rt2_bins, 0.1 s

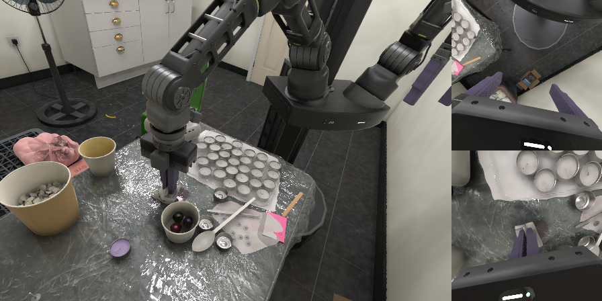R 361 -663 16, 0 0 -100, 57 82 0, 4. L 387 -60 287, 0 0 -100, 0 100 0, 110. Camera 731 -681 460, -71 28 -64, 24 96 15

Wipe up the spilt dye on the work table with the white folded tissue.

0 134 131 128 128 128 128 255 128 128 128 128 128 128 0
